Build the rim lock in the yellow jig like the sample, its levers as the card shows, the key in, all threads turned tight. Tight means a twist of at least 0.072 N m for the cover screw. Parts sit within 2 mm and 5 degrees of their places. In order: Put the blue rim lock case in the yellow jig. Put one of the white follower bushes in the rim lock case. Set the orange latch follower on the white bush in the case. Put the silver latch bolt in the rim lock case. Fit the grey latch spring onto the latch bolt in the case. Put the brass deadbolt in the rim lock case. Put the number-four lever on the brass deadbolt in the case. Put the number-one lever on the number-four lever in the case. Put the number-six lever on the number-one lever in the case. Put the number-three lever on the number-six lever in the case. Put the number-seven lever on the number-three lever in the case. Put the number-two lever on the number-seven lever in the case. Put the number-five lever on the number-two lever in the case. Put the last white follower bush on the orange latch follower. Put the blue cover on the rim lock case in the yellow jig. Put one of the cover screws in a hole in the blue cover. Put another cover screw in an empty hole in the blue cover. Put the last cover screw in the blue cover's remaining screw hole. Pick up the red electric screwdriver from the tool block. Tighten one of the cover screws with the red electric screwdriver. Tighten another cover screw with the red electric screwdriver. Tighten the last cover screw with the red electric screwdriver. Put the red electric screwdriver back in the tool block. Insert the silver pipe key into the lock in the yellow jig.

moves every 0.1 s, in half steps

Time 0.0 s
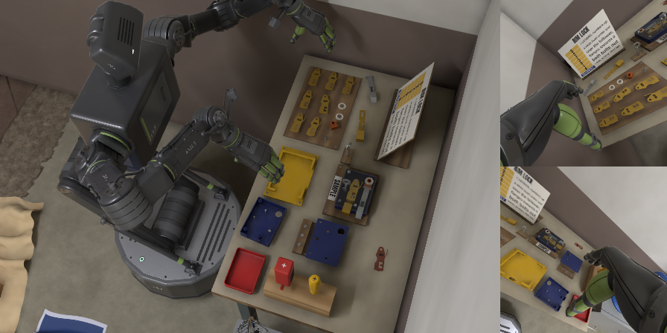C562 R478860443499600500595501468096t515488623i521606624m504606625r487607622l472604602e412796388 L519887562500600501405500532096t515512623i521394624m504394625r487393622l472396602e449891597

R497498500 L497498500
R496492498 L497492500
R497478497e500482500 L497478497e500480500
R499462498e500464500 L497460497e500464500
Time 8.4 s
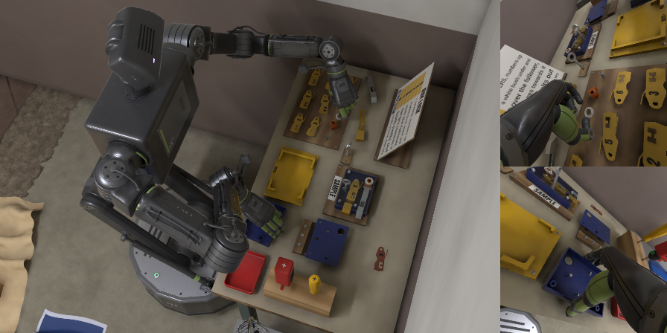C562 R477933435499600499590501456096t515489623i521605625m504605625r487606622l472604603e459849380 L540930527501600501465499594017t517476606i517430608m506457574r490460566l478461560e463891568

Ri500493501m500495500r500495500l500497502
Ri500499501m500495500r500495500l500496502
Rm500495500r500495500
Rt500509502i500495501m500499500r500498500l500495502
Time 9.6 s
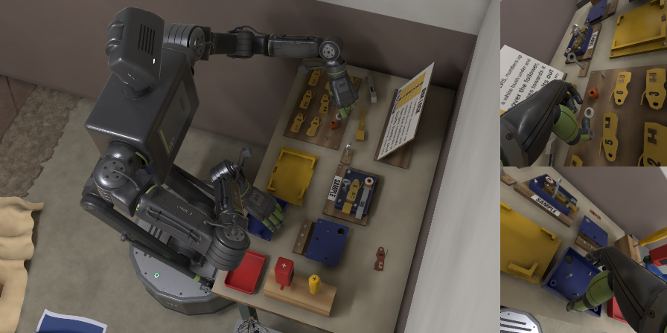C562 R479927439499600499590501456091t516495624i521600625m504600625r487600622l472595606e460846382 L540930527501600501465499594017t517476606i517430608m506457574r490460566l478461560e463891568

R534464563500494500500e520508538
R540478574500494500500e527508556
R546488580502494499500i500480502e530506567
R544498581502494499500e527510570
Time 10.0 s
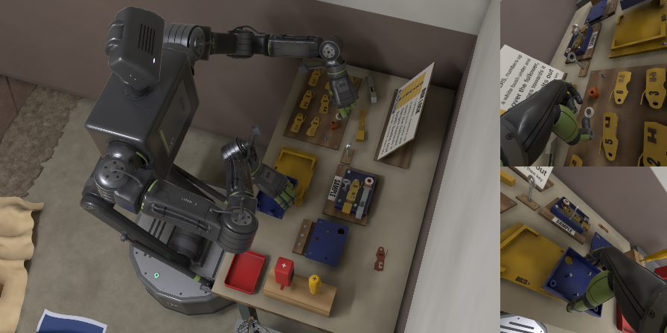C562 R488922455499600499592501460091t515494624i521600625m504600625r488600622l472595606e466847394 L540930527501600501465499594017t517476606i517430608m506457574r490460566l478461560e462891568

R543506577500494500500e517526565
R538512568500494500500e504550553
R532512557502494499500e494558542
R521512540502496499500e491552532
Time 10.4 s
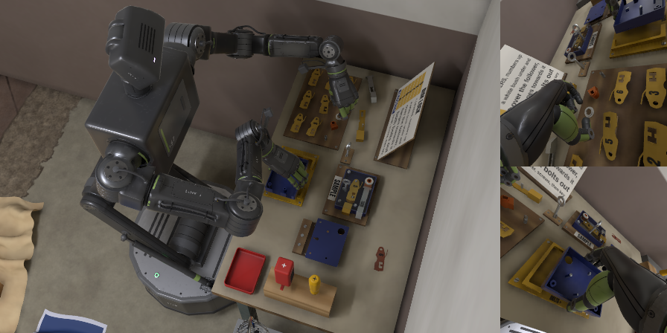C562 R497925471498600499594501465091t515494624i521600625m504600625r488600622l472595606e467857406 L540930527501600501465499594017t517476606i517430608m506457574r490460566l478461560e462891568

R514508525t499534501i500482502m500491500e491540524
R506502513e495522512
hold
Rt499532501r500496501
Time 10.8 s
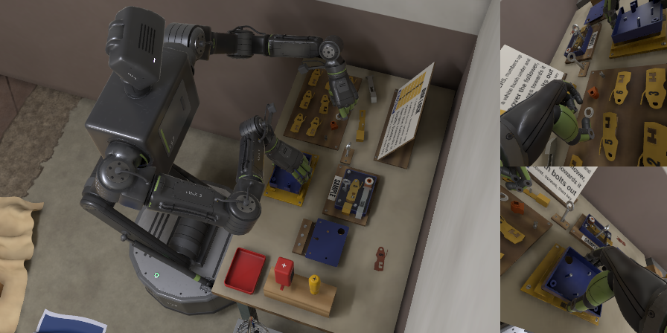C562 R499927474499600500594501465091t515494624i521600625m504600625r488600622l472595606e466862409 L540930527501600501465499594017t517476606i517430608m506457574r490460566l478461560e462891568

Ri500483503
R499496498500498500500t499531502m500492501
R500498497494498502500
R503498497490498504500e500508518
R500498500t499534501i500480502m500490500
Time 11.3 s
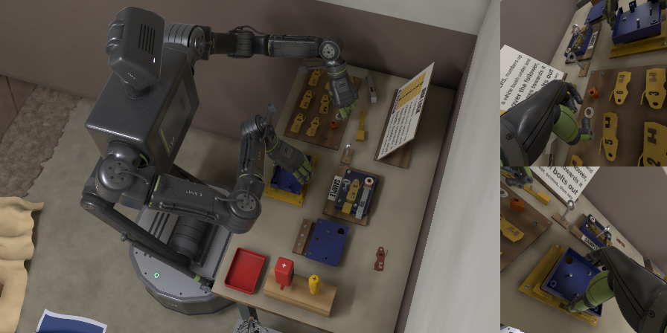C562 R499927474497600496594501467091t515494625i521601625m504601625r488601622l472595606e466863410 L540930527501600501465499594017t517476606i517430608m506457574r490460566l478461560e462891568

R497500497497500500500t500537500i500479502m500489500e494518505
R497502497t500538500e491522502
Rt500537500e491520502
R497500500t500536501
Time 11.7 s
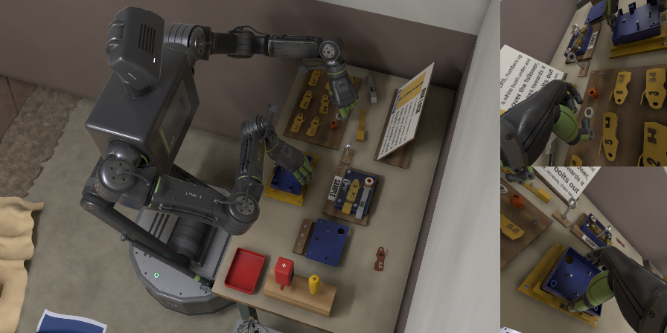C562 R500929474497600494594501467090t515495625i521600625m504601625r488601622l472595606e464867410 L540930527501600501465499594017t517476606i517430608m506457574r490460566l478461560e462891568

R497502500500500500500t500534501i500480503m500490501e493516504
R497504500e490520504
R497504497e491518502
R497502497500500500500e491516502
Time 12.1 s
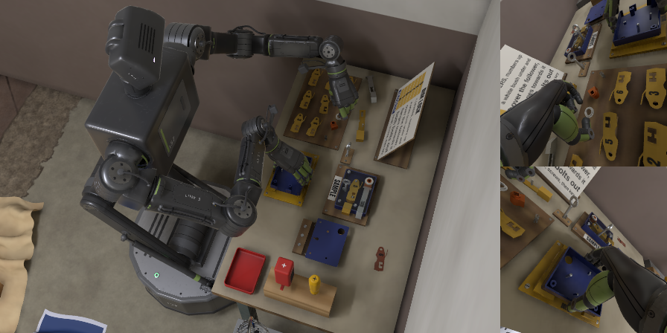C562 R500930474497600494594501467091t515495625i521601625m504601625r488601622l472595606e462871411 L540930527501600501465499594017t517476606i517430608m506457574r490460566l478461560e462891568

R496502498t500536500i499479502m500489500e493516504
hold
hold
hold
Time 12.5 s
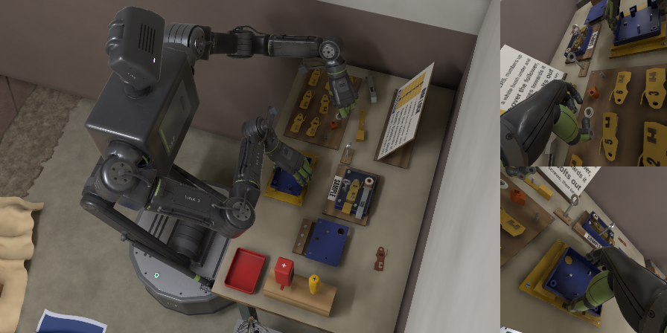C562 R500931474497600494594501467091t515494624i521600625m504601625r488601622l472595606e461873411 L540930527501600501465499594017t517476606i517430608m506457574r490460566l478461560e462891568

R499496498t500534501i500480503m499490501
R499498498t500525502i500486503m499493501r500497501
Rt500508501i500495501m500498500r500499500
Rt500499500i500501500m500501500r500501500l500501500
Rt500497500i500503500m500503500r500503500l500503499
Rt500496499m500505500l500505498
Rt500496499i500504499r500504500l500509495
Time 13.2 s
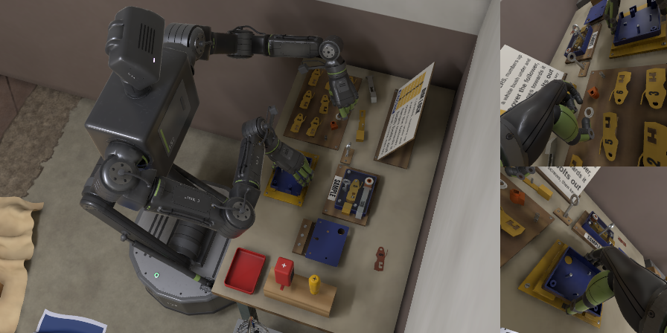C562 R500931474497600494594501466096t515490624i522604625m504605625r488604622l472599605e461873411 L540930527501600501465499594017t517476606i517430608m506457574r490460566l478461560e463891568

hold
Ri500501500l500505497
Rl500501499
hold
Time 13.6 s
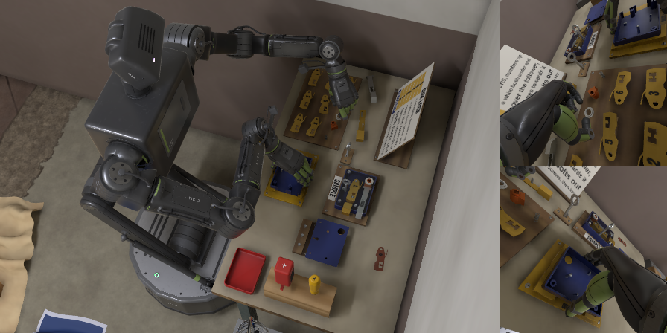C562 R500931474497600494594501467096t515487623i522606624m504606625r488606622l472604603e461873411 L540930527501600501465499594017t517476606i517430608m506457574r490460566l478461560e463891568

hold
Rl500502499
hold
hold
hold
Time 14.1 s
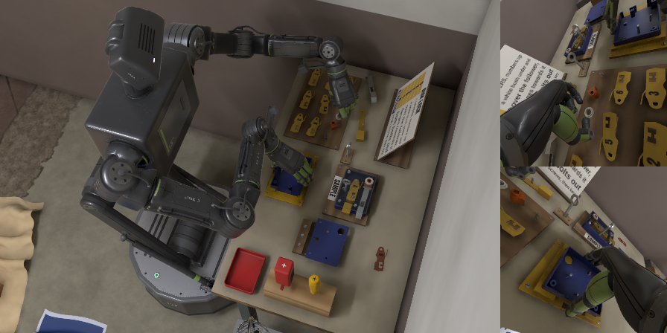C562 R500931474497600494594501467096t515487623i522606624m504606625r488606622l472605602e461873411 L540930527501600501465499594017t517476606i517430608m506457574r490460566l478461560e463891568

hold
R497496500
R496484498e496508501
R496472498e492514499
R497466497e491514502
